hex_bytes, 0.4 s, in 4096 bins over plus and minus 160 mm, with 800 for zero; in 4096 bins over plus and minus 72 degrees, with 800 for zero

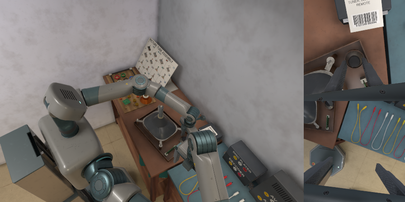R 161 766 269, 0 100 0, 63 0 -78, 128. L 237 1087 612, 0 100 0, 41 0 -91, 45. Base. Camera 1144, 1 76 65, 100 -2 0

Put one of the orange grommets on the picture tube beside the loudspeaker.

8008008008008008000007B757747C8007FD84CC44800800800
